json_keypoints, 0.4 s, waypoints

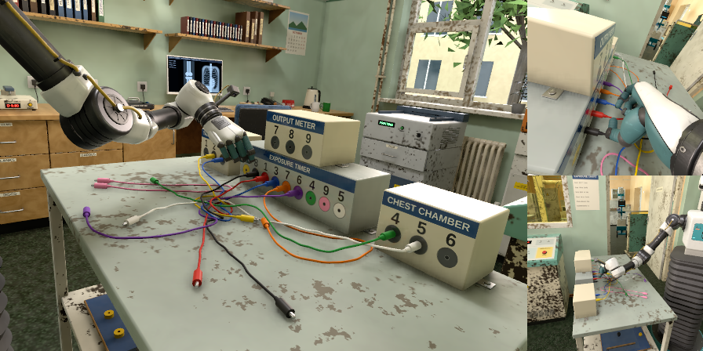R 378 -606 883, 11 -44 -89, -82 -55 17, 11, tips 17 29 107, 18 66 108, 6 43 74, -10 40 66, -21 40 59. Base. Camera -504 -697 1109, 96 5 -27, 7 -99 8
{"arm": {"points": [364.9, -553.3, 990.2, 391.0, -597.5, 880.7, 365.6, -614.3, 885.8], "thumb": [17.5, 28.6, 106.6], "index": [17.6, 65.6, 107.8], "middle": [6.4, 43.2, 73.8], "ring": [-9.7, 40.2, 65.8], "little": [-21.1, 39.6, 59.2]}, "base": [0.0, 0.0, 0.000]}

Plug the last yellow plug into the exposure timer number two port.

{"arm": {"points": [317.9, -578.5, 987.7, 349.1, -623.0, 879.6, 321.4, -638.8, 882.8], "thumb": [17.1, 28.5, 106.8], "index": [17.6, 65.4, 107.8], "middle": [6.4, 43.3, 74.0], "ring": [-9.8, 40.1, 65.3], "little": [-21.3, 39.5, 59.0]}, "base": [-0.4, -0.4, 0.000]}
